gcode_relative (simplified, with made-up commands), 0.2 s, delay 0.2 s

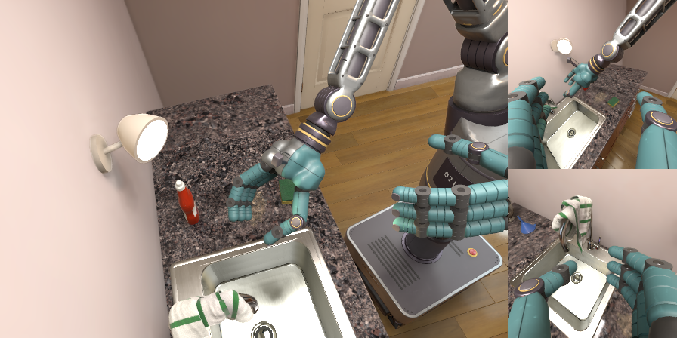R 896 -62 332, 76 28 -59, 36 -93 2, 69, tips 0 -50 232, 37 48 235, 0 47 235, -37 47 235. L 591 95 540, 50 -79 -34, -86 -47 -17, 202, tips 0 120 232, 37 -117 234, 0 -117 234, -37 -117 234. Camera 1038 306 1098, -22 -55 -81, -90 44 -5

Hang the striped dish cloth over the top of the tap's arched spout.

T1 G91 G1 X0.0 Y-0.6 Z0.0
T2 G91 G1 X0.4 Y-0.3 Z-0.2
